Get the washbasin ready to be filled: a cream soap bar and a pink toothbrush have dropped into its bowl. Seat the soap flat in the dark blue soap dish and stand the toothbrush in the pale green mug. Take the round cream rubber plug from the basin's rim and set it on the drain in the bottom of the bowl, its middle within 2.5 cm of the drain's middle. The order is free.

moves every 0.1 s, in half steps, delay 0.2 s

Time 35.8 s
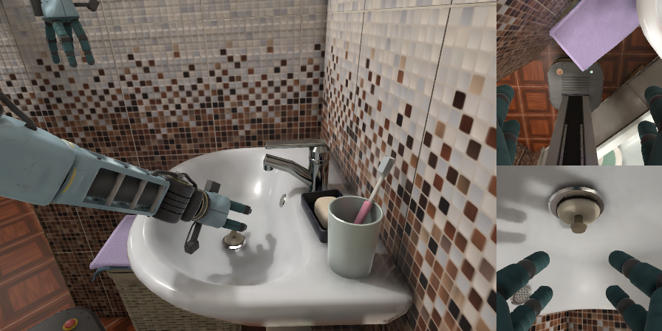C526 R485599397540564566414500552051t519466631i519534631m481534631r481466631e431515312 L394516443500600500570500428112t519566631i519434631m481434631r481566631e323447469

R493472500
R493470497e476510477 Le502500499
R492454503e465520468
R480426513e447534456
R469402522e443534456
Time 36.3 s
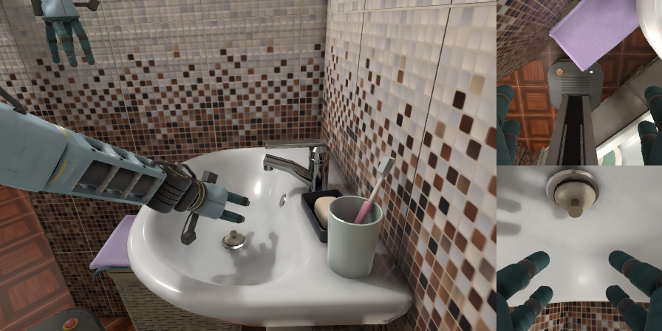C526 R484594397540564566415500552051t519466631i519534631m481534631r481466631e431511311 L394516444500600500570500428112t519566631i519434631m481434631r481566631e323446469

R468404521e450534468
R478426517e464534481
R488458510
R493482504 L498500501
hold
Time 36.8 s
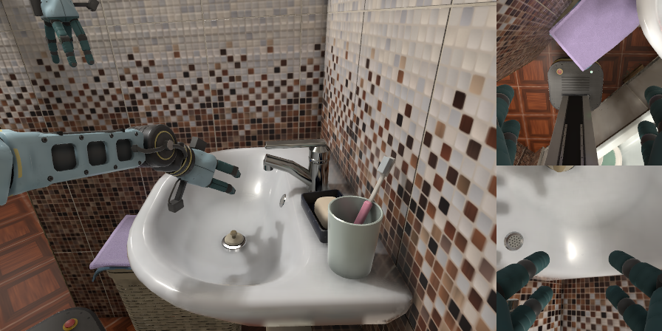C526 R480576401540564566414500552051t519466631i519534631m481534631r481466631e419520302 L394516443500600500570500428112t519566631i519434631m481434631r481566631e323447469

hold
hold
hold
hold
hold
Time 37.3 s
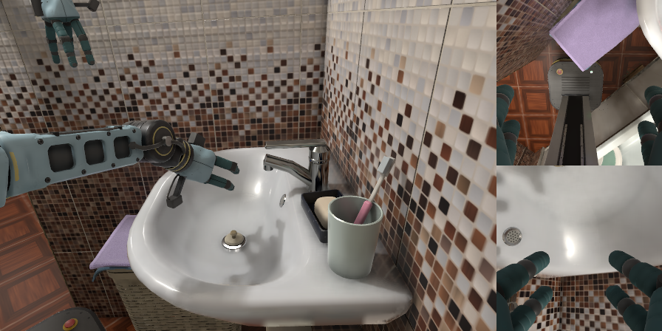C526 R480576401540564566414500552051t519466631i519534631m481534631r481466631e418520302 L394516444500600500570500428112t519566631i519434631m481434631r481566631e323447469

hold
hold
hold
hold
hold
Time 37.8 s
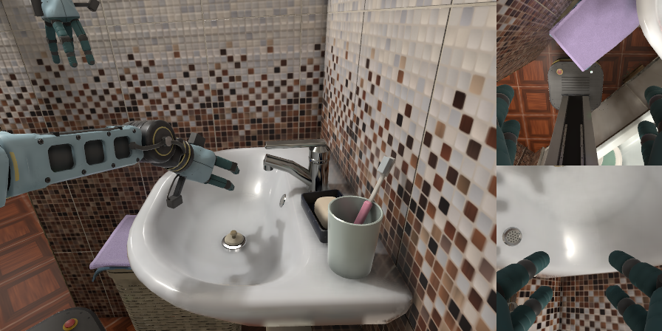C526 R480576401539564566414500552051t519466631i519534631m481534631r481466631e419520302 L394516444500600500570500428112t519566631i519434631m481434631r481566631e323447469

hold
hold
hold
hold
hold
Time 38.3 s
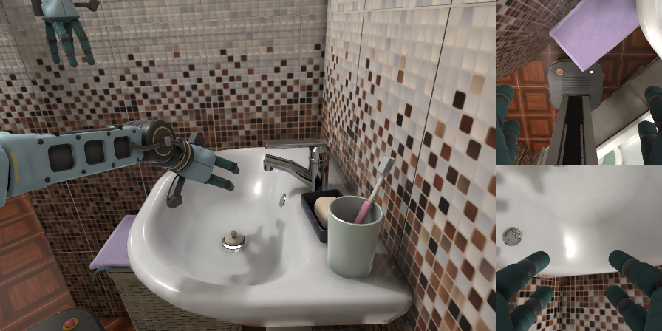C526 R480576401540564566414500552051t519466631i519534631m481534631r481466631e419520302 L394516444500600500570500428112t519566631i519434631m481434631r481566631e323447469

done
